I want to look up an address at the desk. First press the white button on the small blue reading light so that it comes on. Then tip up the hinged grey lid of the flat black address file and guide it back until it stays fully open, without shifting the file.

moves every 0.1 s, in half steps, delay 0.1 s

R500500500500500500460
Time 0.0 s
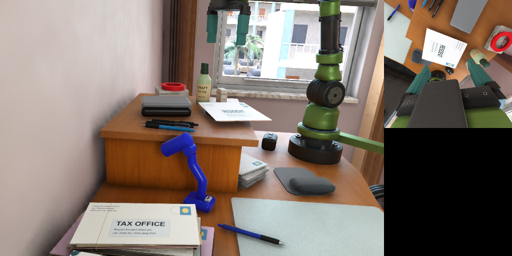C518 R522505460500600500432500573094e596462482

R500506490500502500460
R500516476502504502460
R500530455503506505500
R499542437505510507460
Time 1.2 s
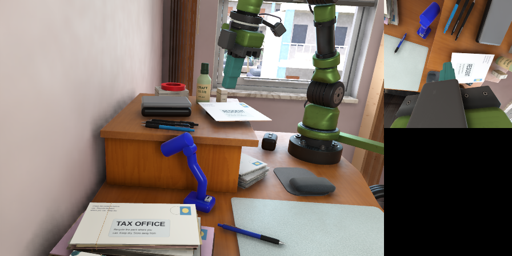C518 R522532417484597518457477587000e584468465

R496560422508516512500
R497562424508516512500
R496568430508516512500
R495576438506514509500
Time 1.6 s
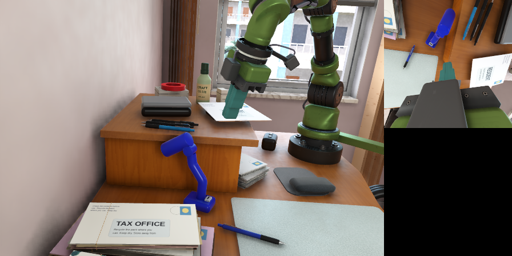C518 R521545402480594526469468590000e578478450

R494582452504512509500
R494584466505510507500
R498572479503506505500
R498556489
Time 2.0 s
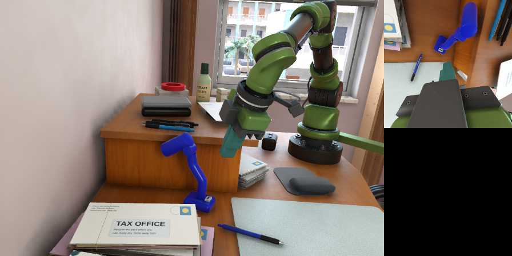C518 R521562394477592532478463590000e574488439

R499538496
R500524498
R500512500
R500508500
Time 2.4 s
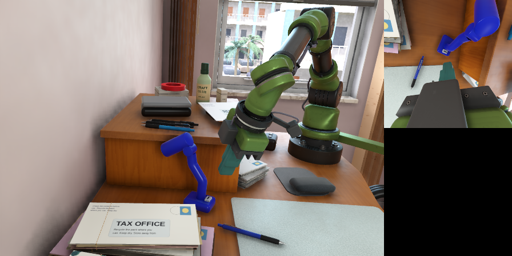C518 R520568394477592531478464590000e573490438

hold
hold
R500504502
R495520507
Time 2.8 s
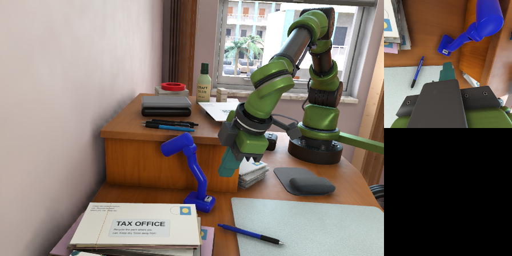C518 R520570394477592531478464590000e573490438

R491538515
R488550520
R488556520
R489550516
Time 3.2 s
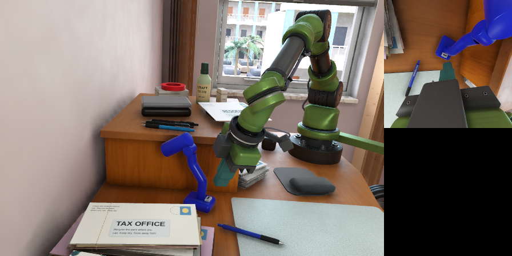C518 R518579397477592531477464590000e570492438

R492538511
R497528506
R499524504
R502520502
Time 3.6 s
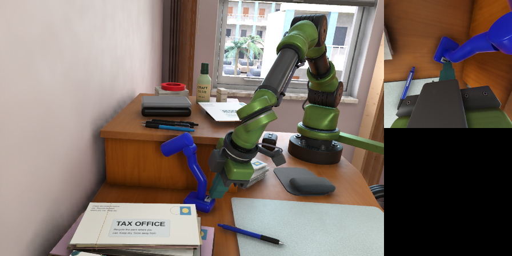C518 R517586399477592531478464590000e568495437

R504518503e491506503
hold
R504516503
hold
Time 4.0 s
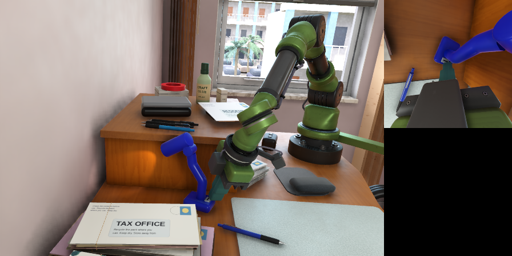C518 R517587399476592531478464591000e568495437

hold
R504496501
R503472496
R504436489
R509410483500500498536
R507396485506500501500
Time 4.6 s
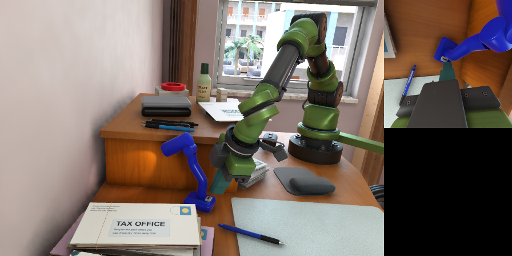C518 R518577398477592531478464590000e571491439

R497392493511500504500
R482394509517500507500
R468400529523500508500
R456418553527500509500
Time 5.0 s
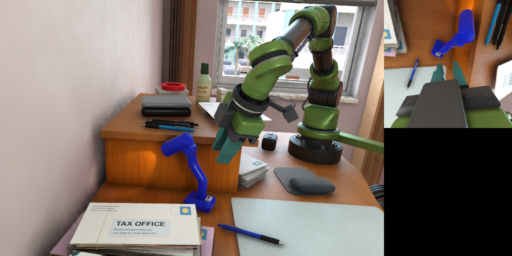C518 R516554398473588540479454586036e575489438

R444436573528500511500
R440454587528500511500
R440468595528500511500
R444480600528498511500
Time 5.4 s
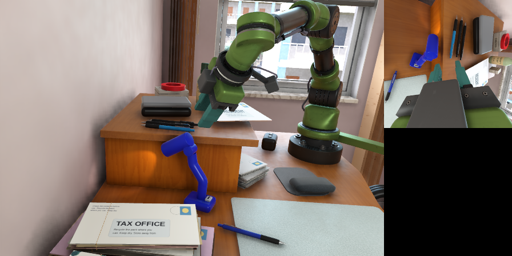C518 R504541414467575557483436575036e574487440

R448486598528498511500
R452490589523500508500e486490522
R460492578519500507500
R469494557513500504500
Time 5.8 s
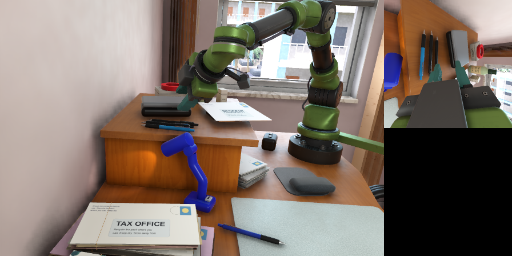C518 R492538437461559571488421560036e572485444

R479496537508500503500
R488498522504500503500
R494498511502500500500
R495498505502500500500
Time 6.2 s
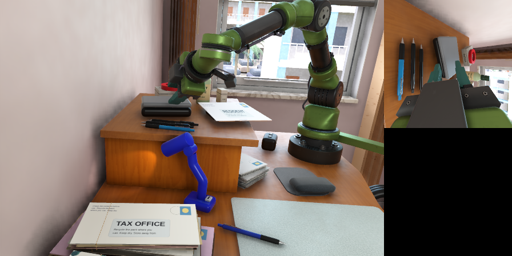C518 R489537442460556573490419557036e571484446

hold
hold
R500500500
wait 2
R495510503504500501500
R490522508510500502500
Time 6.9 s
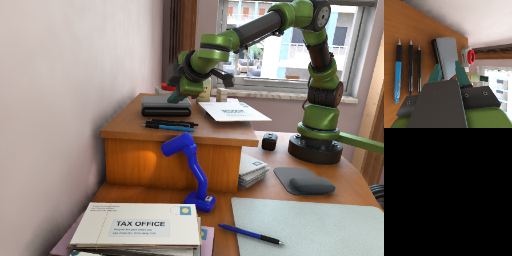C518 R488537443460555573490418556036e571485445

R488530512514500502500
R485532514516500503500
R487526516514500502500
R491516517510500502500
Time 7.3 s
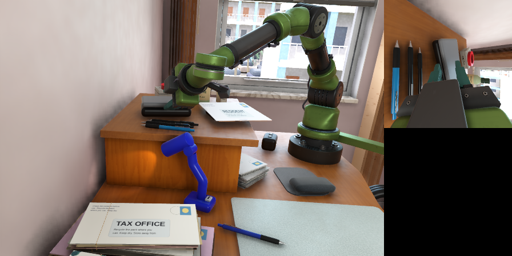C518 R485544446459546579491412547036e568490442

R496506513
R498500510
R499494504502500500500
R500490500504500501500
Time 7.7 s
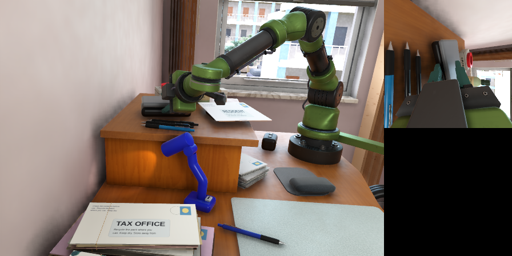C518 R484545448459544580492411544036e568490442

R500482500508500501500
R500476500510500502500
R500474500512500502500
R500476502514500502500
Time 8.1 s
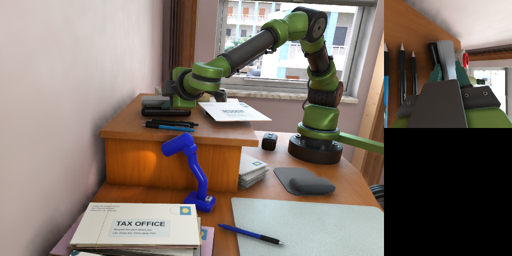C518 R484540448459537583493408538036e569491440

R500484502510500502500
hold
hold
hold
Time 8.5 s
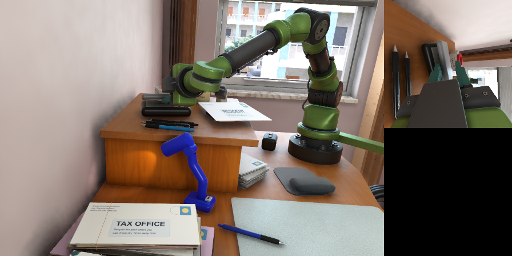C518 R484538449458533585494406534036e569491440

R499506508
R497512518
R497510518
R498506512500500500474
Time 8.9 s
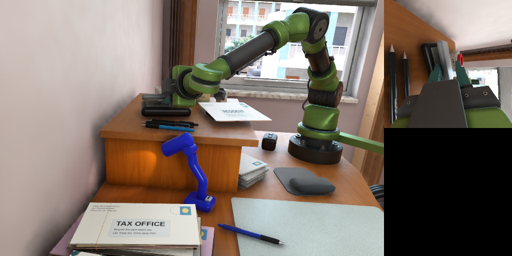C518 R484540451458533585494406534036e569491440

hold
R500498502498500500500
R500496502494500499500
R499494504490500498500
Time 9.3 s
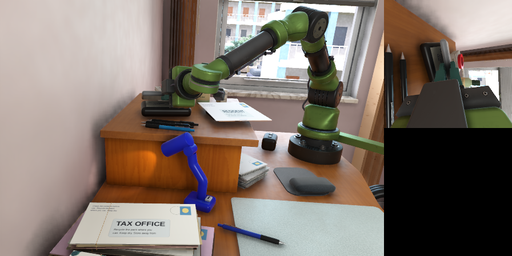C518 R483539452458535584494407536014e569490442

R499490506484500497500
R499486508476500496500
R498482510469500494500
R498480512465500494500
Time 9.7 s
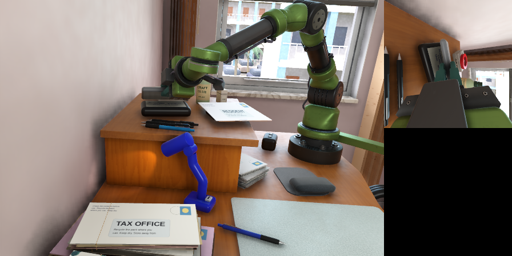C518 R483536454460550576491415551014e570484448

R498480514465500494500
R497482516465500494500
R497482518463500493500
R496484520463500493500
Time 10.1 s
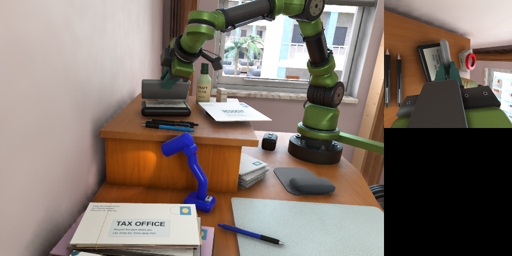C518 R482532457463572559487433573014e571476459

R496486522463500493500
R496486524463500493500
R496488524463500493500
R496490524463500493500
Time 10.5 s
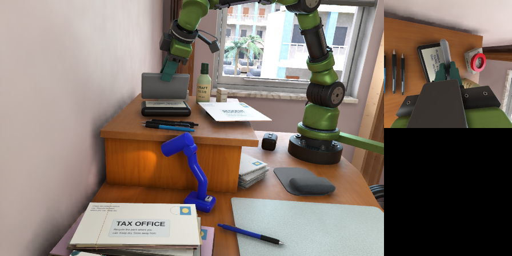C518 R481529462467588535484458589014e573472470

R495494526465500494500
R495496526465500494500
R495498526463500493500
R497500526463500493500
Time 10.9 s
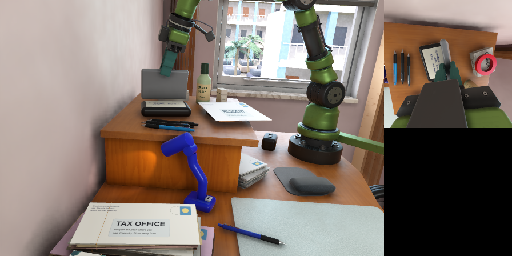C518 R480528468472596509482486597014e573470478

R497502526465500494500
R495504526465500494500
R496506524465500494500
R496508522469502492500
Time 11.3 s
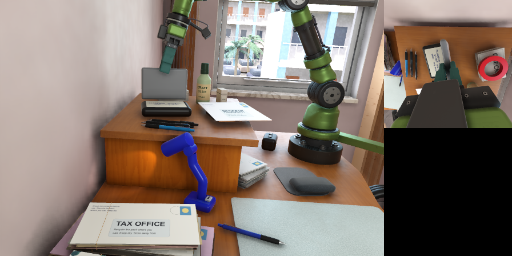C518 R480528473477595482482514597014e571471486

R497506518477502494500
R498504512484500497500
R499502506
hold
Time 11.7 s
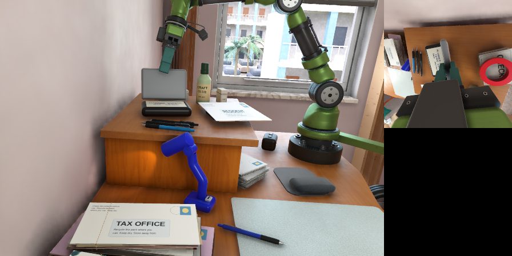C518 R479529476479593469482527595014e569472490

hold
hold
R500502500500500500512
hold
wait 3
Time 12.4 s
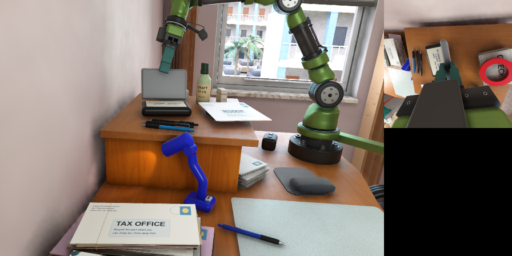C518 R479529476479593469482527595020e569472490

hold
R500496500500500500540
R503484505500500500540
R510468510500500500540
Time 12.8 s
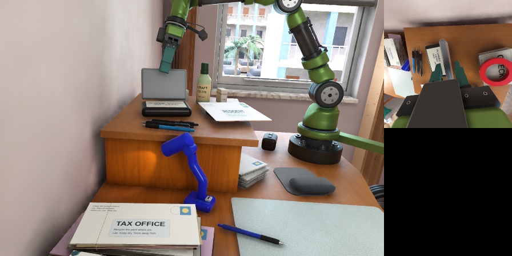C518 R479528476479593469482527595047e569472490

R520446512500500500540
R531432510
R538436503
R539448497
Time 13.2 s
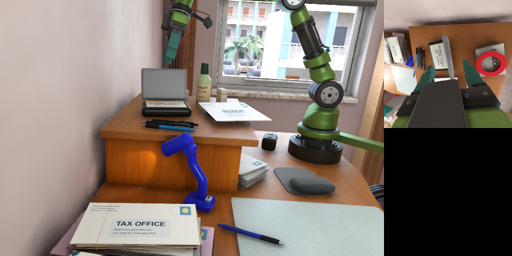C518 R486515478479593469482527595093e575469490

R532466492
R524480492
R513492496
hold
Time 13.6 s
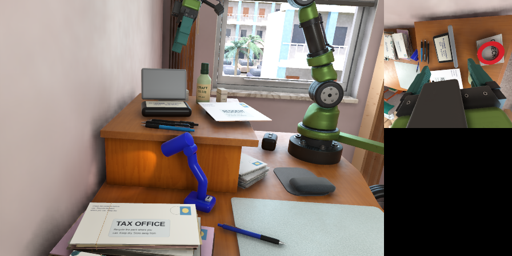C518 R491509477479593469482527595094e580467489

R500500498
hold
hold
hold
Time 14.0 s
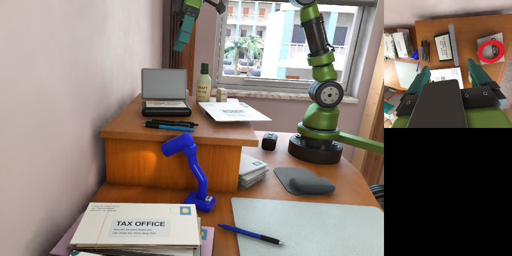C518 R491509477479593469482527595094e580467489

hold
hold
hold
hold
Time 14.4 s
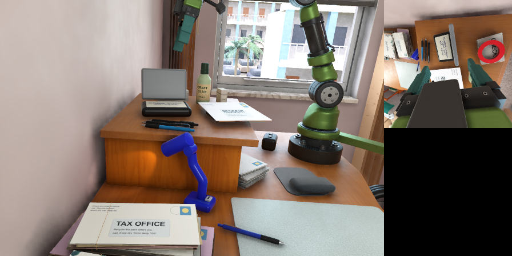C518 R491509477479593469482527595094e580467489

hold
hold
hold
hold
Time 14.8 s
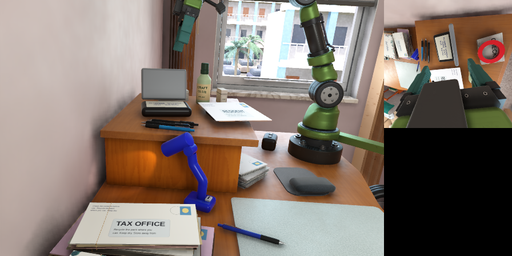C518 R491509477479593469482527595094e580467489

done
